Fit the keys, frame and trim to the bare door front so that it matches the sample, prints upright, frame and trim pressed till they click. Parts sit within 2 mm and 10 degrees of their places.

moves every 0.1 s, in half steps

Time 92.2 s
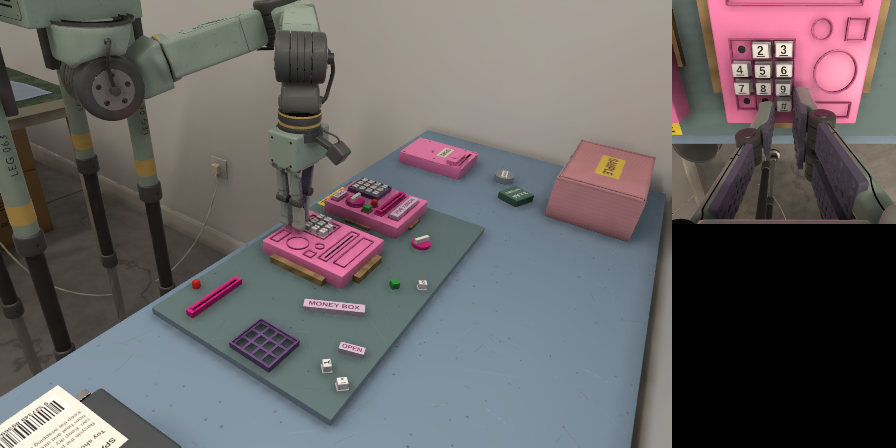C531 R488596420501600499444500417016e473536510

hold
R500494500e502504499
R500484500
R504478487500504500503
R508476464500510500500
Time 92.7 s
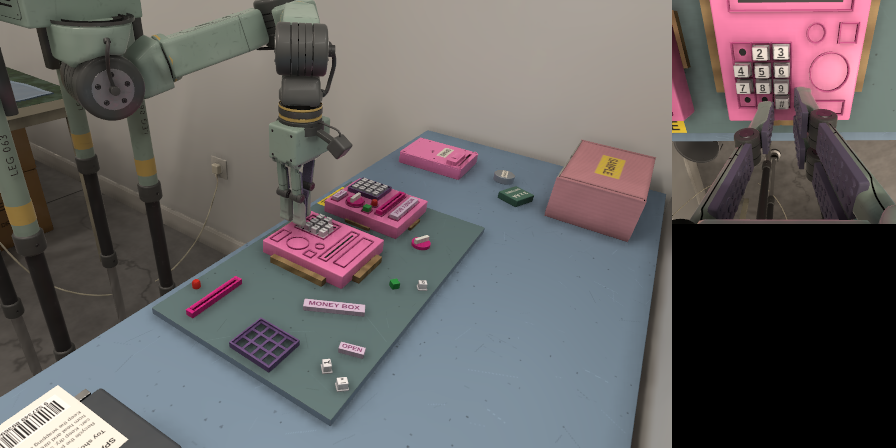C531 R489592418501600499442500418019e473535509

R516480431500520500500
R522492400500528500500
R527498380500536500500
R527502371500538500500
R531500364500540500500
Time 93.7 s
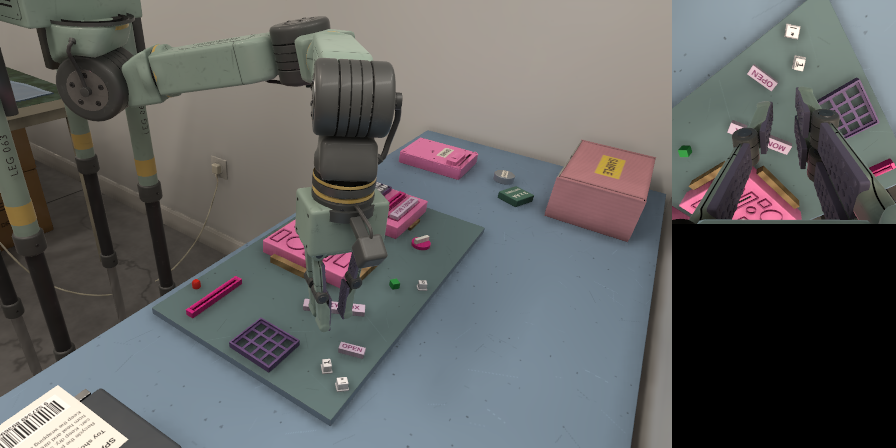C531 R503591356499600501405499468019e488538447

R523502398499530498500
R517504425498522496500
R513504455496514497500
hold
hold
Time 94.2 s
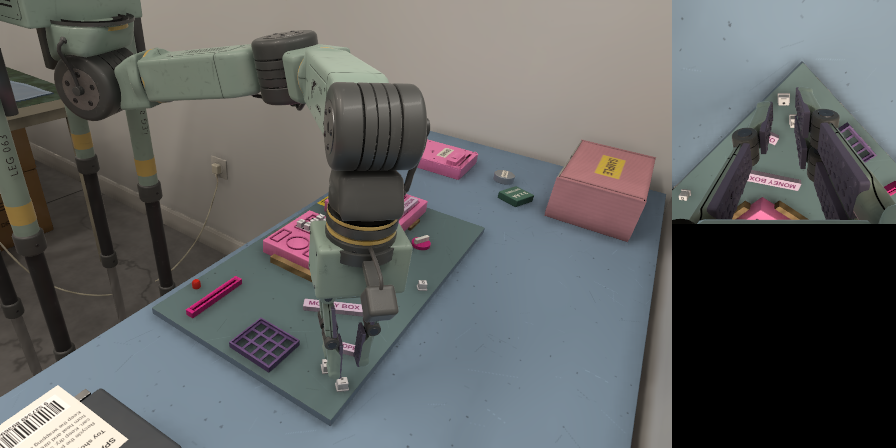C531 R506591342500600500402500481019e483540429

hold
R500524500
R500544500
R500550500
R500536500500502500500
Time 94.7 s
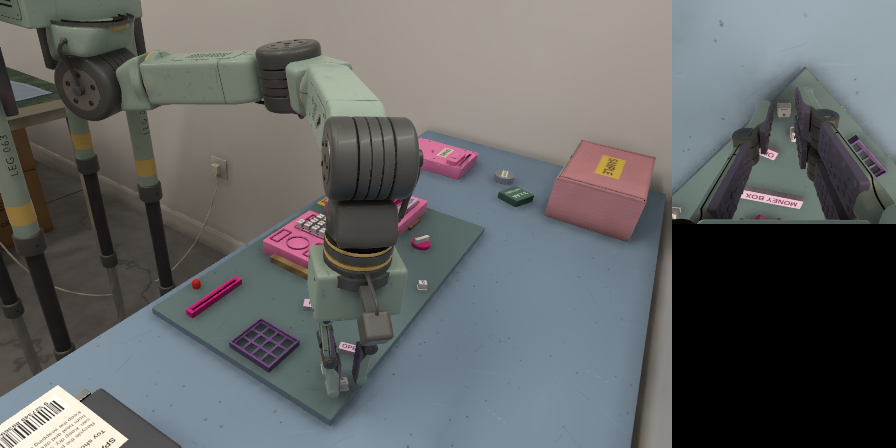C531 R506599342500600500402500481019e484543430

R500524500
R500516500
R500510500
hold
hold
R500500500500500500489
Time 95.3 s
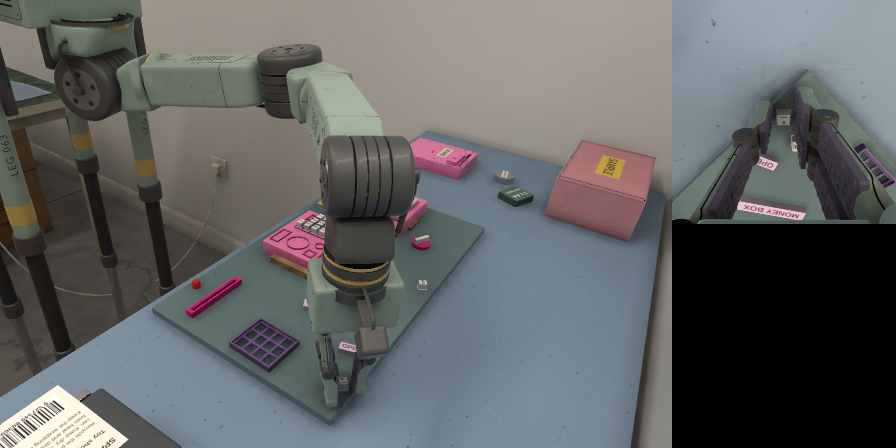C531 R506602342500600500402500482019e485545430

hold
hold
hold
hold
hold
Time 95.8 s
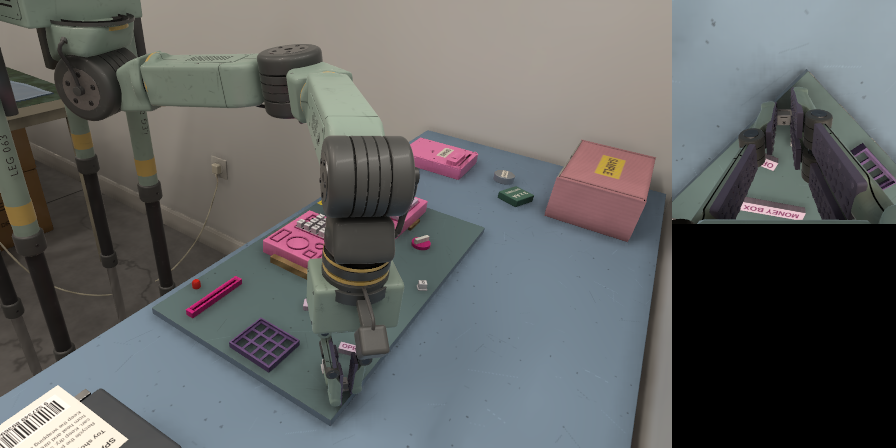C531 R506602342500600500402500482011e485545430

R500500500500500500496
hold
hold
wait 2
R500486500
R500468504500502500500
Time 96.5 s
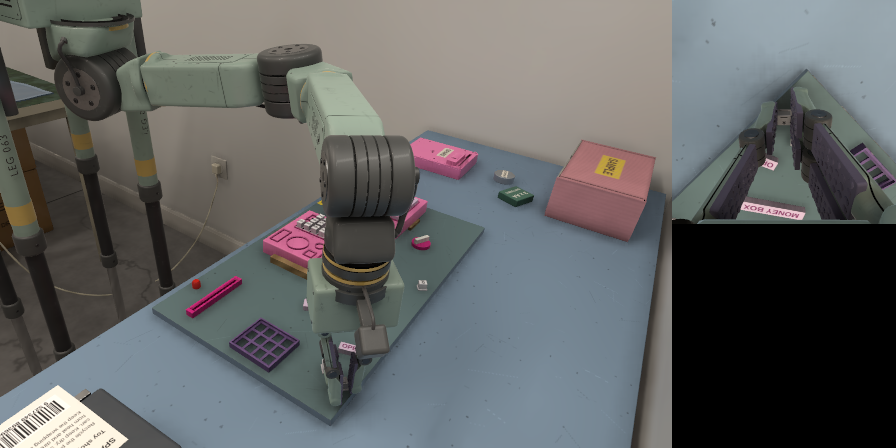C531 R506601342500600500402500482011e485545430

R498450522500518500500
R494442548500538500500
R490452580501562502500
R484472603501580502500
R483490615501590502500
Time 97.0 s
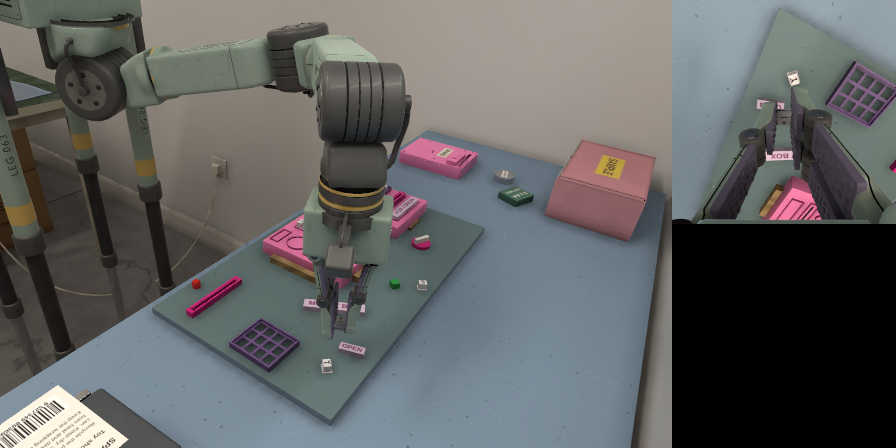C531 R504590357501600499402501522011e488539445

R482498625503598501500e514516621
R482502625503598501500
R482502625503600501500
R480502626503602501500
R481500627501602502500e474498622
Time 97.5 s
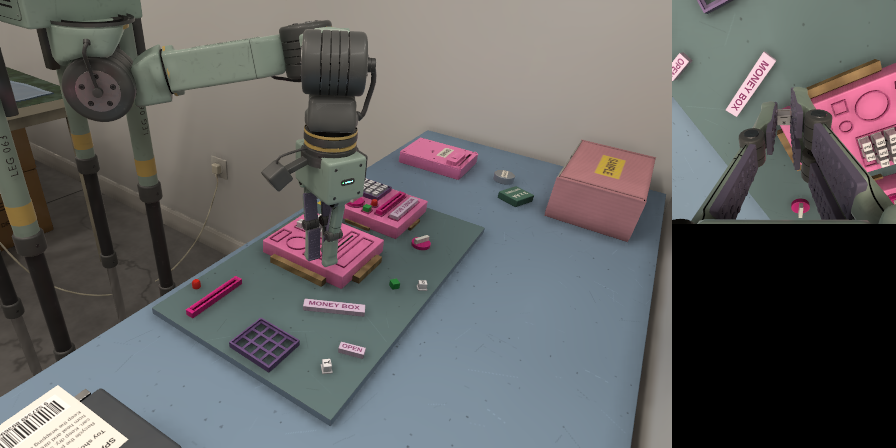C531 R499589389501600499456501590011e488543478

R482502625502600504500e465498622
R482500625504598503500e458502614
R482502620503596501500e449496610
R483502606501586502500e447498598
R486508582501566502500e458512571
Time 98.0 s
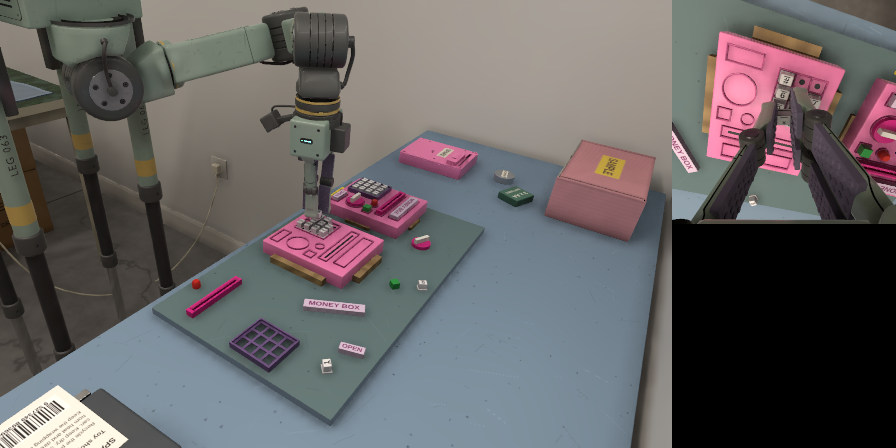C531 R495589417501600499531500595011e476542507

R490516555503544501500e475528547
R496520527503522501500e489518522
R500520509e497514508
Re501508502
R500506500500500500500
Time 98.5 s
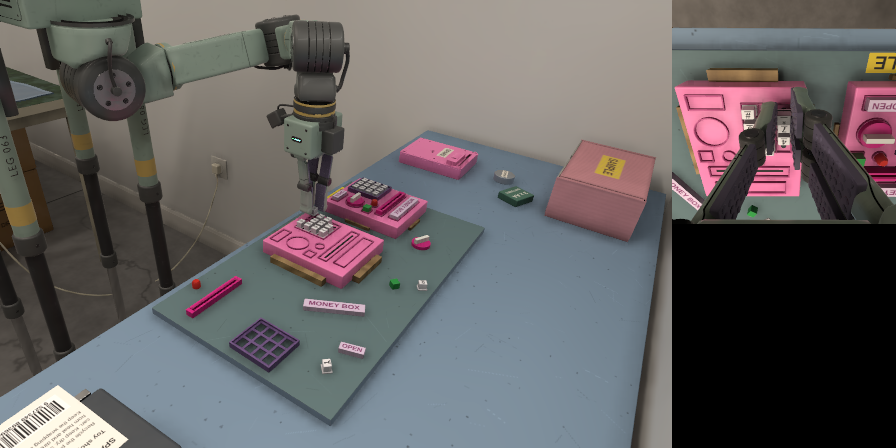C531 R493593427500600500556500583011e473547514

R500500500
hold
hold
R500508500
R500514500498500501500
R500514500
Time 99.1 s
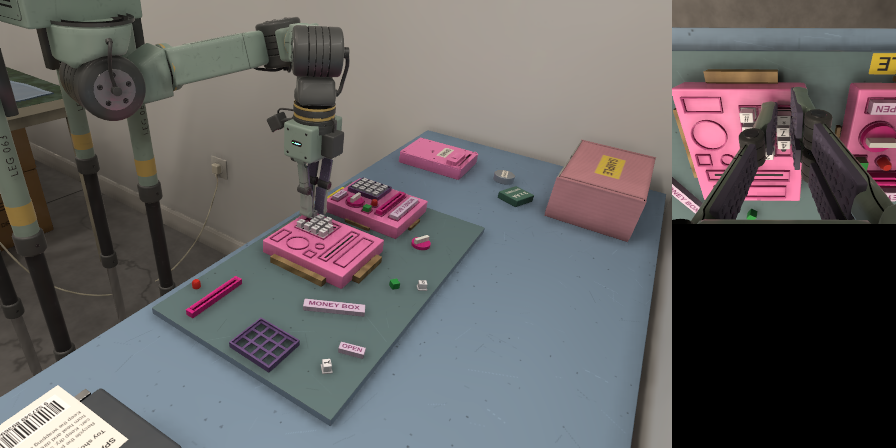C531 R493595427500600500556500583011e473548514

hold
hold
hold
R500500500500500500510
R500500500500500500505
hold
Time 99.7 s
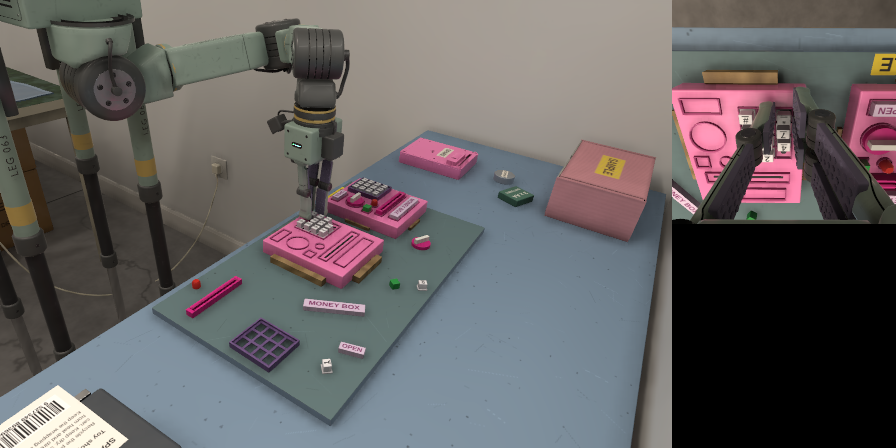C531 R493596427500600500556501583015e473549514

hold
R500496500
R500486500
R509476491500496500500
R525474478500490500500
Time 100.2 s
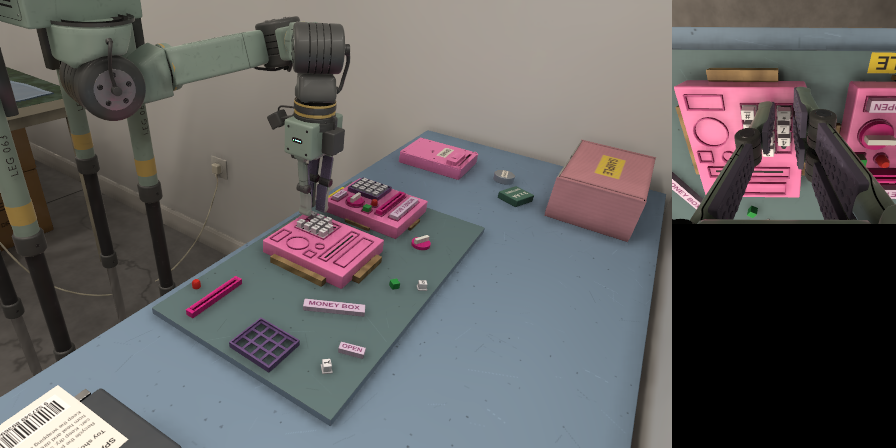C531 R494593426500600499555501583016e473547513

R547480460500482500500
R565492443500474500500
R581498431502468499500
R587502425502466499500
R591500423499464498500
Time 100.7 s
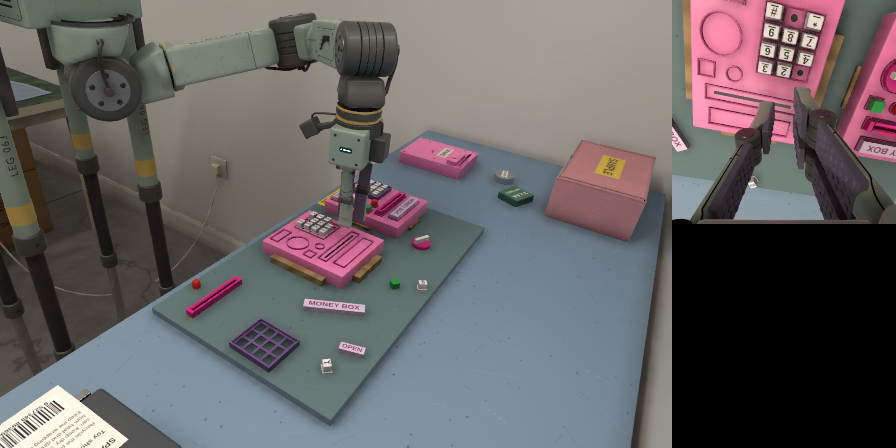C531 R511591412499600500535500594016e482543496

R592500422499464498500
R587500425501466497500
R584502427501466497500
R570502439498472496500
R550504458498480496500
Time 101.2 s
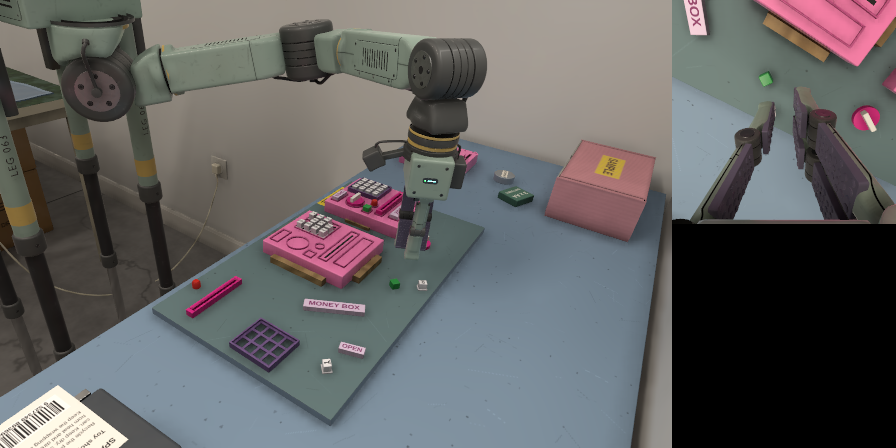C531 R532591393499600500506500600016e489542471

R531502477498488496500
R513502491
hold
R500500500
hold
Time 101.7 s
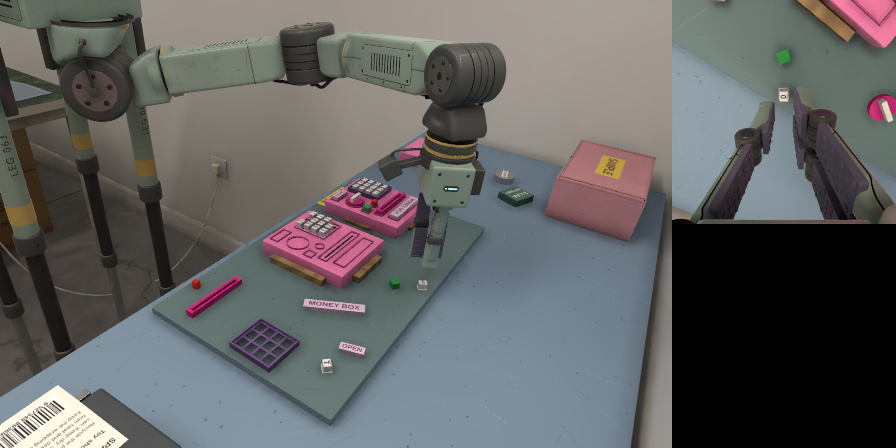C531 R536591390500600500500500600016e490542467

R500512500
R500534500500498500500
R500548500
R500544500
R500530500
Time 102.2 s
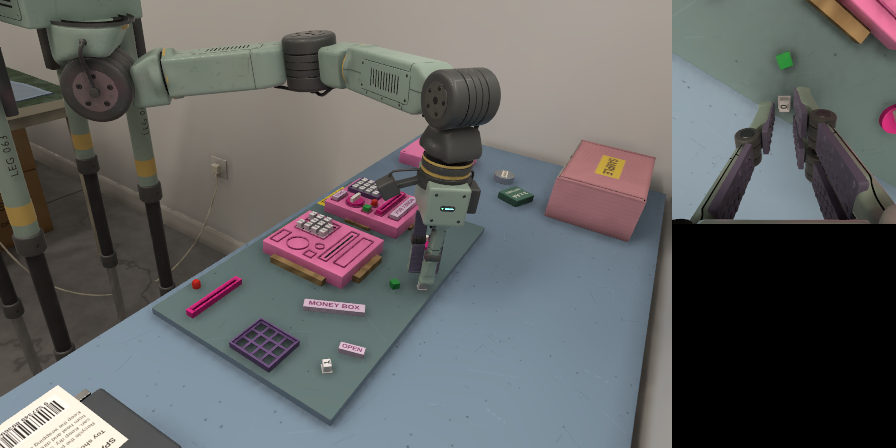C531 R536598390500600500499500600016e490546468

R500520500
R500512500
R500506500
hold
R500500500500500500491
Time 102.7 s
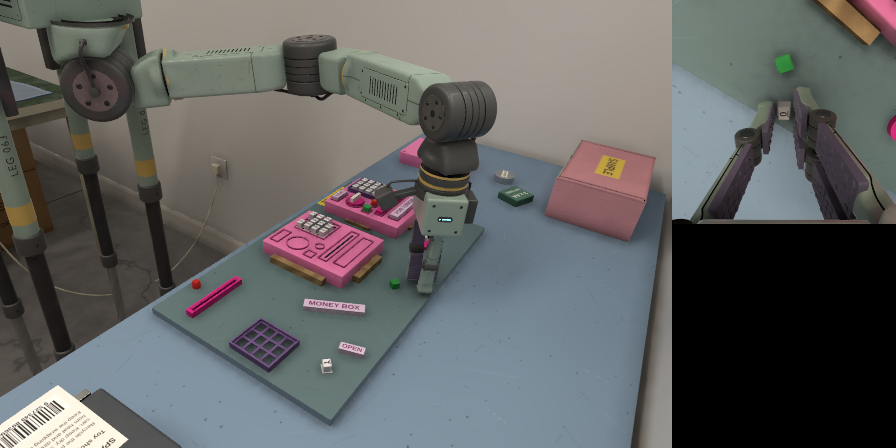C531 R536602390500600500499500600016e490548468

hold
hold
hold
hold
hold
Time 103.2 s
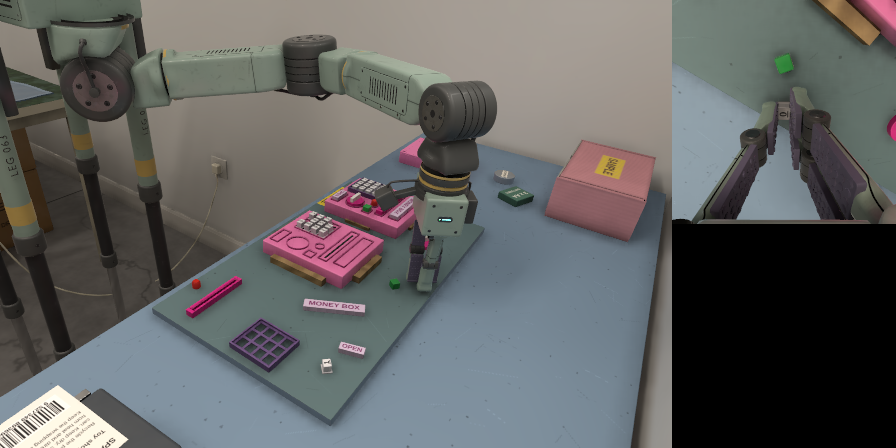C531 R536602390500600500499500600010e490548468

R500500500500500500497
R500500500500500500497
R500500500500500500497
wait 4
R500486500
R496470502500498500500
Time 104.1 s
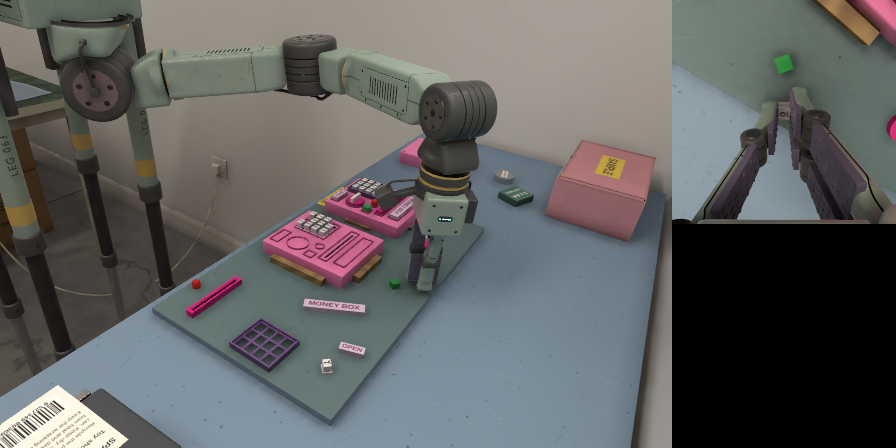C531 R536601390500600500499500600009e490547468

R481450512497490499500
R464444526493478499500
R441452547490464498500
R422474559486452498500
R411488567485446497500
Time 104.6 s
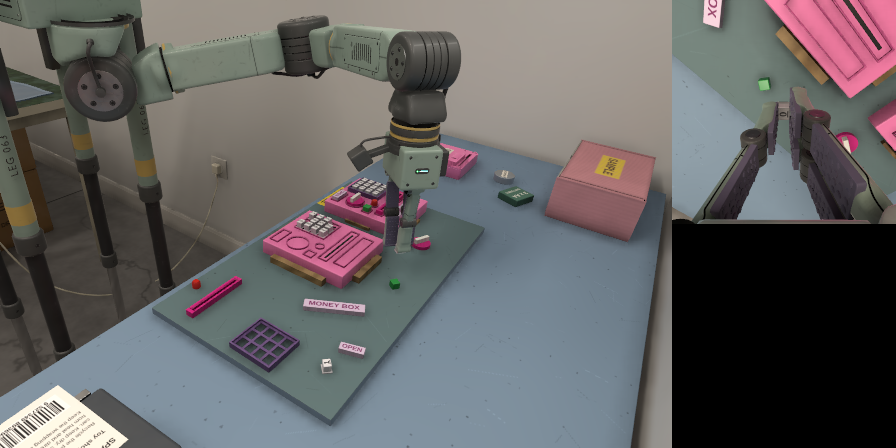C531 R527590397502600495481506598009e486542484

R404496571482440496500
R402500572484440495500
R404502571485440492500
R410500565486444491500
R419502561489450492500
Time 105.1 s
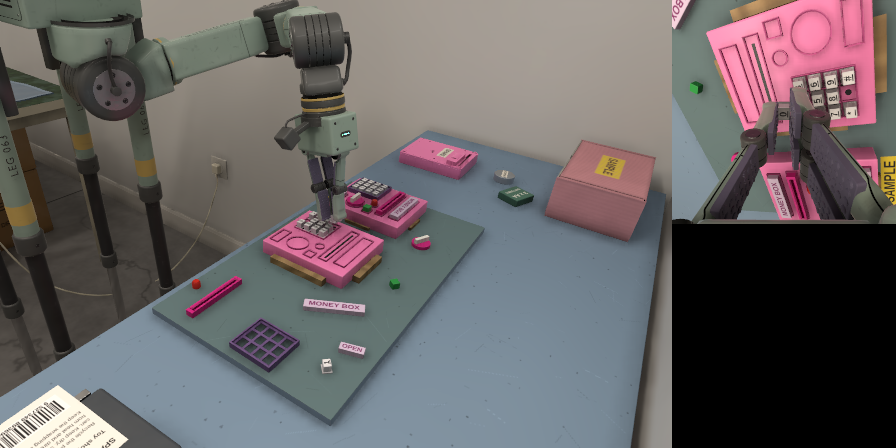C531 R501589416518597483433524570009e471540514

R436508547493462495500
R458516531495474496500
R479522516497486499500
R492522506
R498514501
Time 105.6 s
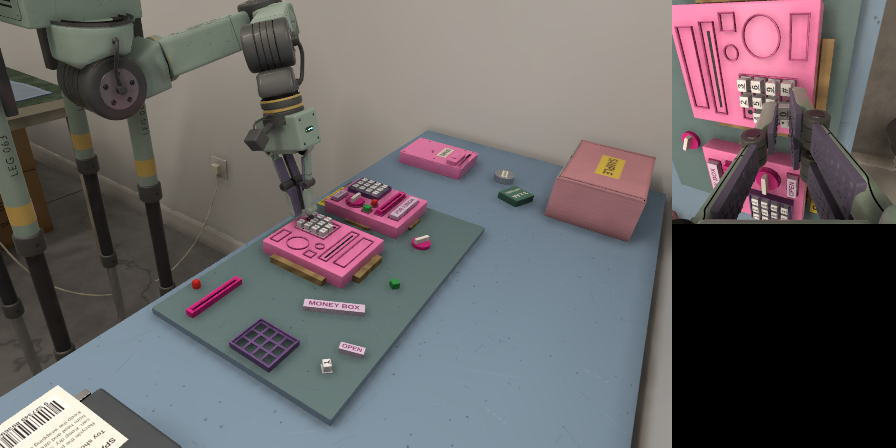C531 R491593423525596484421529553009e463540523

R500506500
hold
hold
R500504500502500499500
R500510500501500497500
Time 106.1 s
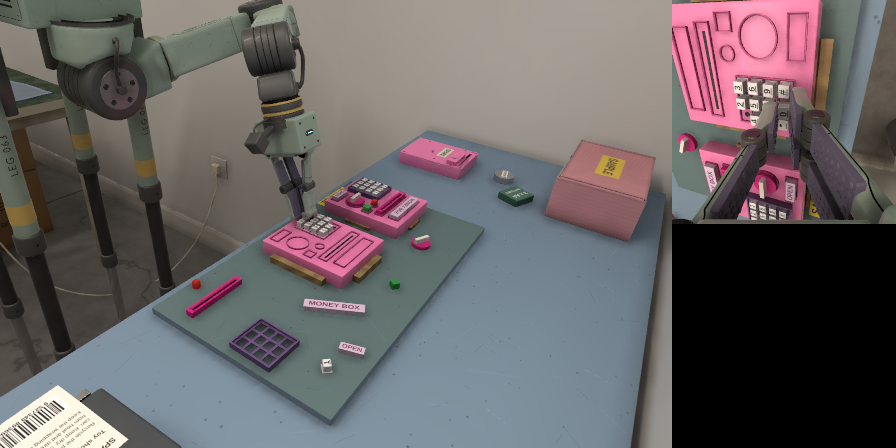C531 R491594423524596484421529553009e463540523

R500510500
R500506500
hold
hold
hold
R500500500500500500507
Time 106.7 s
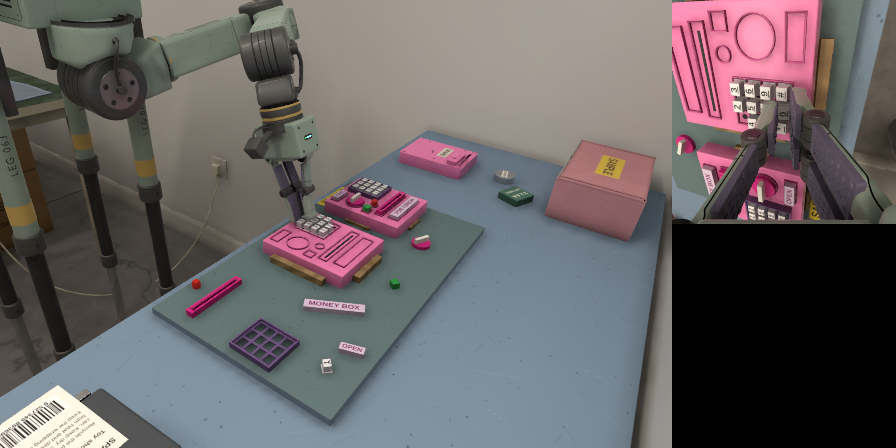C531 R491595423525595484421530554009e463540523

hold
hold
hold
R500492500
R500478500
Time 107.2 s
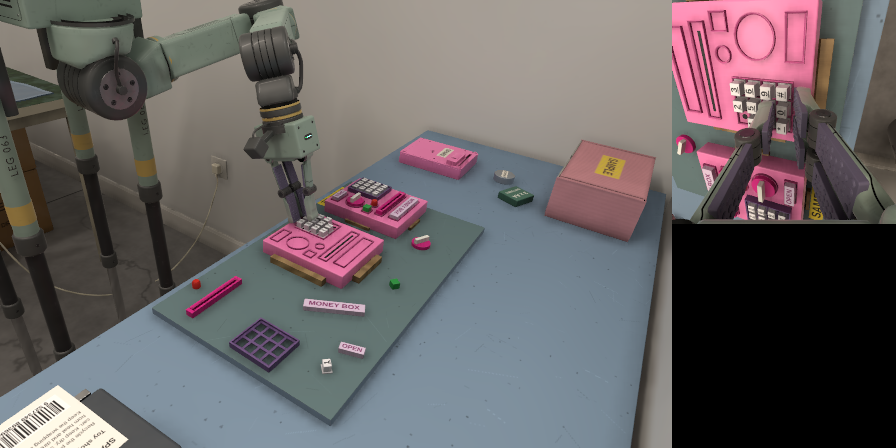C531 R491595423525595484421530554017e463540523

R502468487501496502500
R505470466502490504500
R509480435504482507500
R513492408506472511500
R517498385506466512500
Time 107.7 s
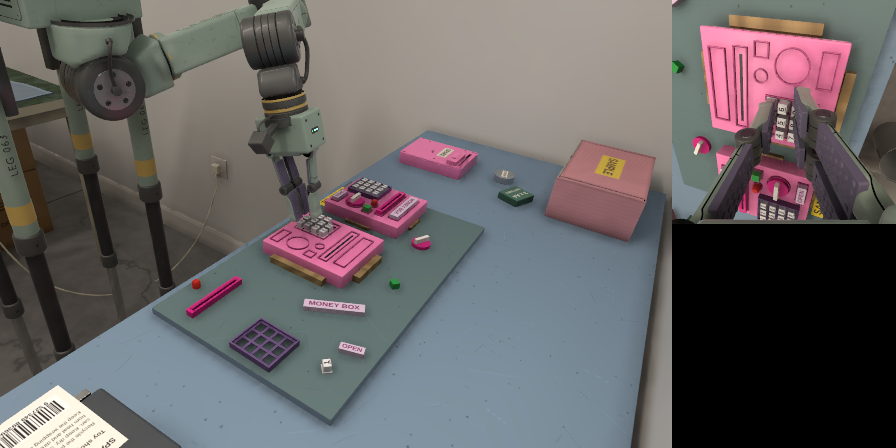C531 R492589414523597488415526547017e473532508

R518500375506462512500
R517500374505462513500e553490351
R518500371502462512500
R519500373500462513500
R520500374500462513500
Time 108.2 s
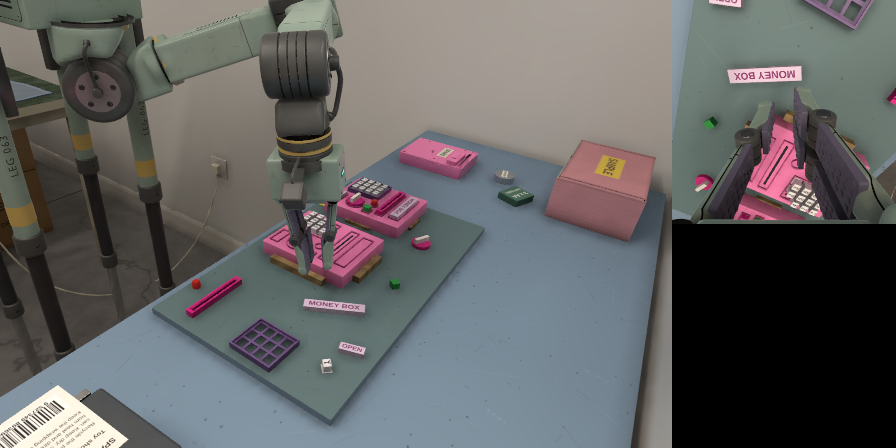C531 R497589379511599500401511513017e486529469

R519500377498464513500
R516502388498466513500
R513506405498472510500
R510514429498480505500
R507516458496488502500
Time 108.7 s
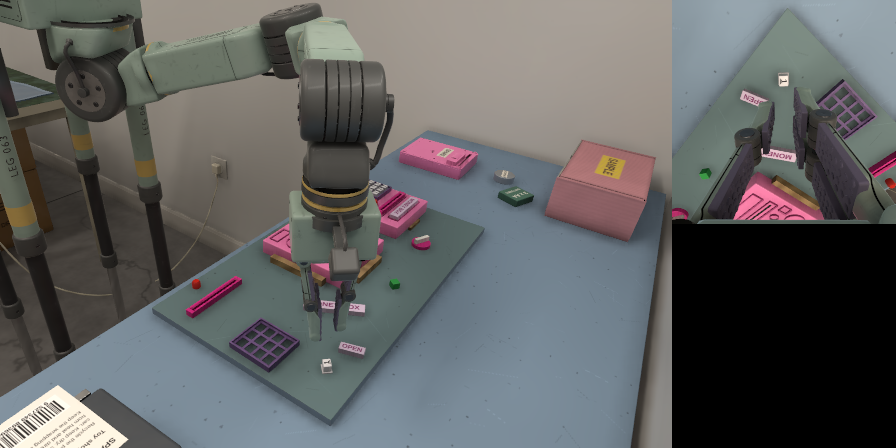C531 R501590353501600502401501487017e485534440

R505508484496494502500
R504502498
hold
hold
R500524500
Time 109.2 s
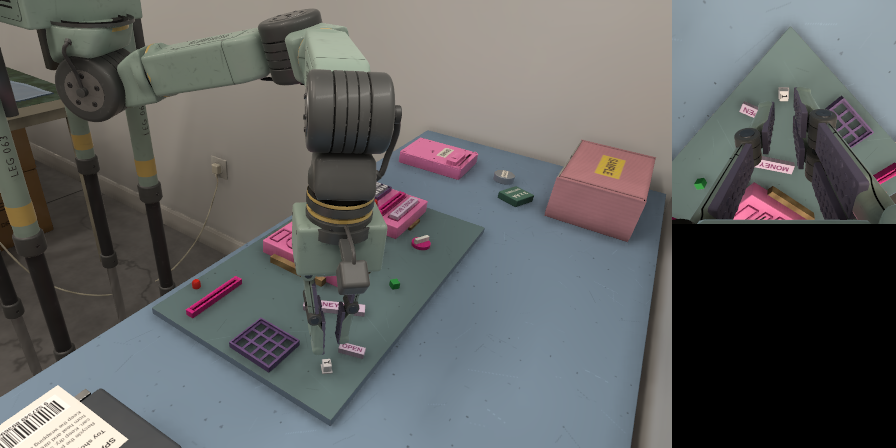C531 R502591350500600500401500483017e485535439

R500544500
R500550500
R500536500500498500500
R500524500
R500516500
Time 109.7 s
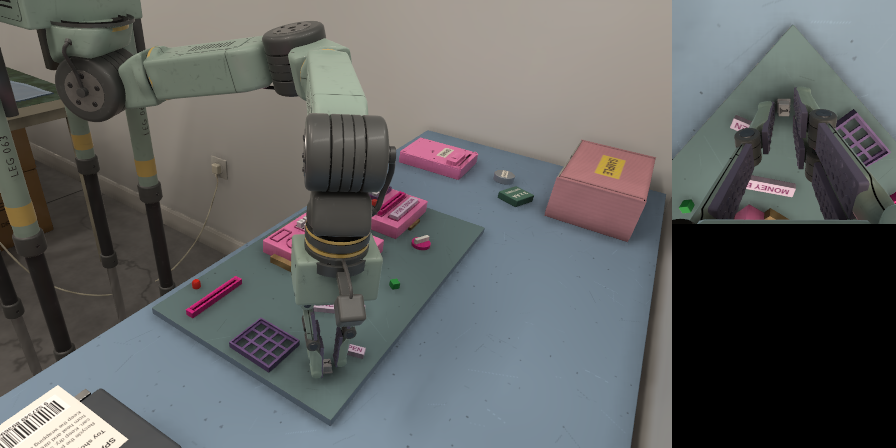C531 R502600350500600500402500482017e486539439

R500508500
R500504500
hold
R500500500500500500491
hold
hold
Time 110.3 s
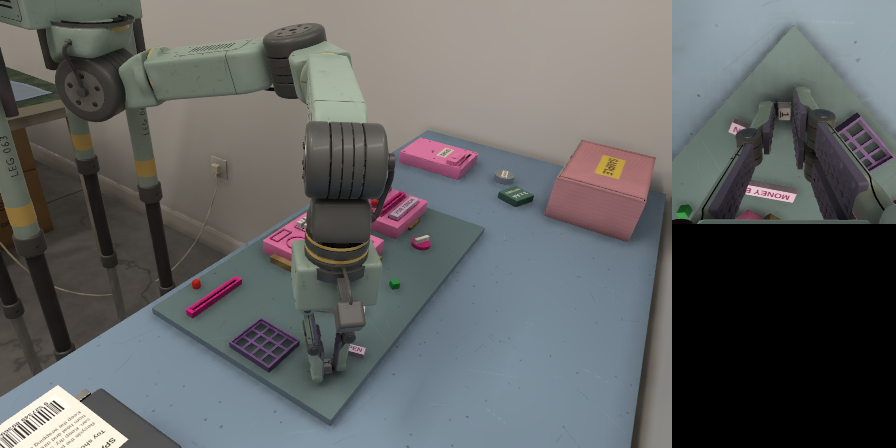C531 R502602350500600500402500482015e487540439

hold
hold
hold
R500500500500500500497
R500500500500500500497
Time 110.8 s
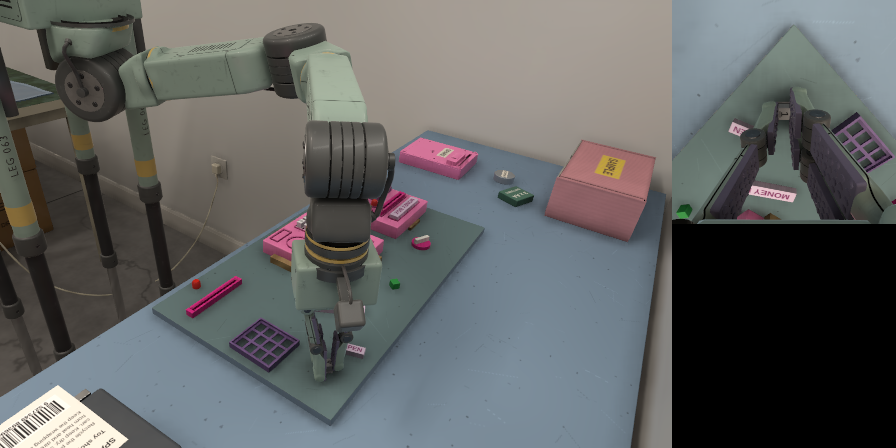C531 R502602350500600500402500482009e487540439

R500500500500500500497
R500500500500500500497
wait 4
R500488500
R499474503499498498500
R500456518501482497500
R503444539502462495500
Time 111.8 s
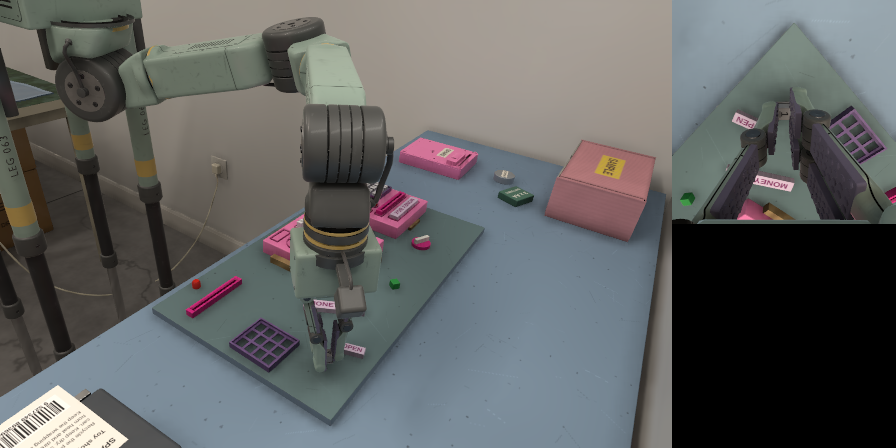C531 R502597351501600500403501478009e486537440

R507450564503438494500
R506466585504420491500
R507486596507408492500e499468571
R506496598510402493500e502490569
R506500603512398494500e499492564
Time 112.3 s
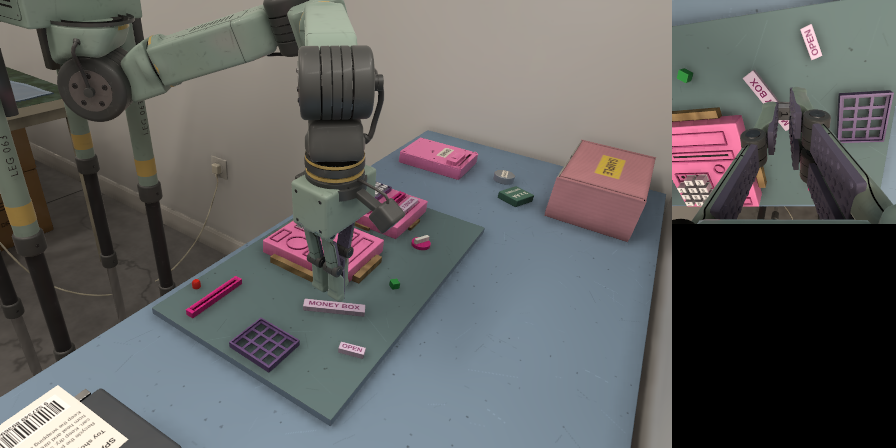C531 R503589372506600507441509419009e486528457

R505502601513400495500
R506500603512398498500
R506500603513398500500e492494563
R506500603513398504500e496510565
R504500602514398506500e491506570
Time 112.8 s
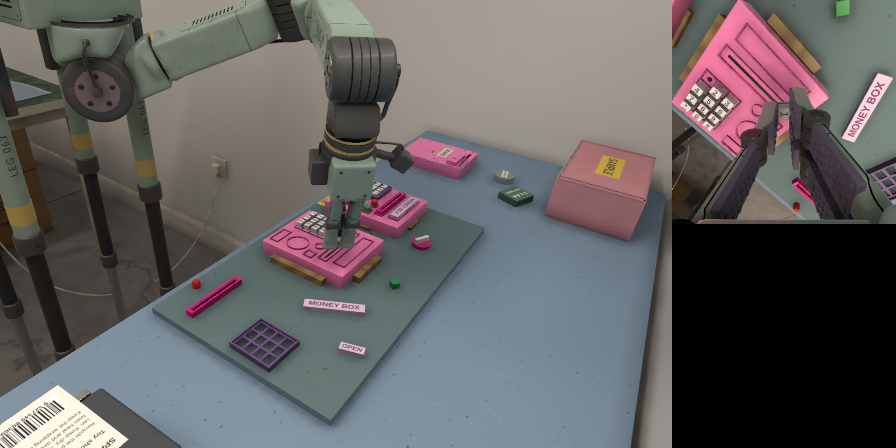C531 R504589399495598519527520406009e484525474

R504500595513406507500
R504500586510414506500
R504508563507434505500
R502514542505456504500
R499522521502478504500
